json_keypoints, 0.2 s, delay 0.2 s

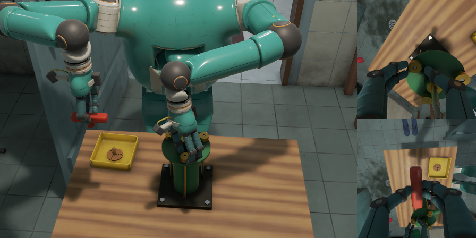R 505 -238 302, 0 1 -100, -99 10 0, 15, tips 0 -16 144, 12 16 145, -12 16 145. L 550 9 201, 12 10 -99, -83 -54 -16, 32, tips 0 24 145, 12 -25 146, -12 -25 147. Base. Camera 1347 -26 1049, -74 1 -67, 3 100 -1
{"right": {"points": [504.6, -239.0, 422.1, 522.1, -239.9, 302.0, 486.9, -236.3, 302.1], "thumb": [0.0, -16.1, 143.6], "index": [11.5, 16.4, 145.0], "middle": [-11.5, 16.3, 145.1]}, "left": {"points": [535.4, -3.3, 319.8, 528.2, -5.0, 197.2, 571.4, 23.4, 205.4], "thumb": [0.0, 24.4, 145.2], "index": [11.5, -25.1, 146.3], "middle": [-11.5, -24.9, 146.5]}, "base": [0.0, 0.0, 0.000]}

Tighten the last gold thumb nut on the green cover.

{"right": {"points": [504.6, -239.1, 422.2, 514.8, -239.2, 302.2, 494.2, -237.1, 302.2], "thumb": [0.0, 18.8, 123.0], "index": [11.5, -15.9, 126.5], "middle": [-11.5, -17.4, 125.4]}, "left": {"points": [537.8, -4.0, 361.4, 528.6, -8.8, 238.5, 574.1, 24.1, 246.9], "thumb": [0.0, 28.6, 146.5], "index": [11.5, -25.0, 146.2], "middle": [-11.5, -24.3, 146.4]}, "base": [0.1, 0.1, 0.000]}
